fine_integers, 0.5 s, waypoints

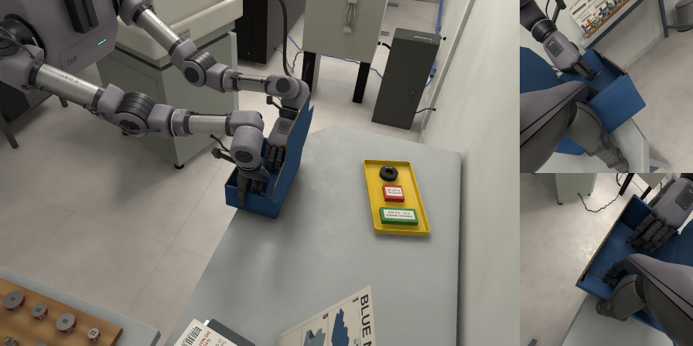R 636 -100 838, 0 -43 -90, -1 90 -43, 39, tips 15 31 125, 24 84 125, 5 87 125, -12 42 56, -28 40 51. L 636 123 815, 1 -3 -100, -2 100 -3, 96, tips 15 12 123, 26 -106 124, 5 -103 125, -16 -106 122, -40 -102 103. Base. Camera 983 -753 1695, -29 64 -71, 91 42 1
63553,-9968,83770,161,-30613,6853,3944,1530,3083,12467,2387,8402,12535,500,8652,12520,-1173,4250,5639,-2768,3989,5144,63596,12315,81486,-347,31272,-540,9600,1512,1222,12301,2593,-10553,12440,500,-10338,12517,-1611,-10628,12168,-3968,-10183,10327,0,0,0

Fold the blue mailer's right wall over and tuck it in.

63076,-9141,83207,272,-30394,7763,341,1829,6184,11282,2296,7300,12434,500,7626,12311,-1160,4174,5799,-2745,3997,5218,62699,12636,79798,-385,31531,354,9600,1533,1206,12327,2641,-10538,12457,500,-10241,12817,-1629,-10646,12163,-3977,-10210,10349,14,3,1
